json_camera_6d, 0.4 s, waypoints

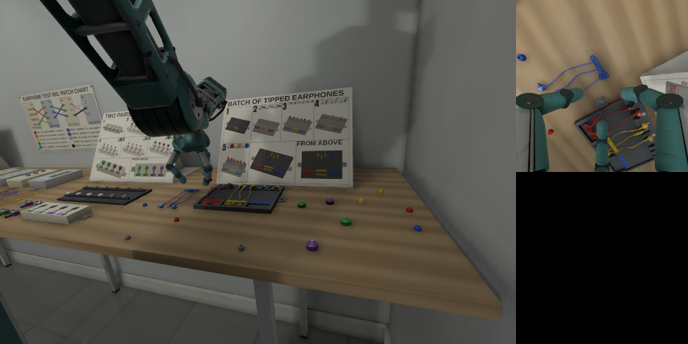R -176 19 675, 5 91 41, 97 -14 19, 64, tips 0 -40 147, 35 20 147, -35 20 147. Base. Camera 255, -10 -95 -30
{"arm": {"position": [-0.176, 0.019, 0.675], "rotation": [-0.233, -0.384, 0.894, 0.971, -0.143, 0.191], "gripper": 0.064, "thumb": [0.000, -0.040, 0.147], "index": [0.035, 0.020, 0.147], "middle": [-0.035, 0.020, 0.147]}, "base": [0.000, 0.000, 0.000]}

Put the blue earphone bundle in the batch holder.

{"arm": {"position": [-0.209, 0.000, 0.715], "rotation": [-0.229, -0.421, 0.878, 0.969, -0.182, 0.166], "gripper": 0.064, "thumb": [0.000, -0.040, 0.147], "index": [0.035, 0.020, 0.147], "middle": [-0.035, 0.020, 0.147]}, "base": [0.000, 0.000, 0.000]}
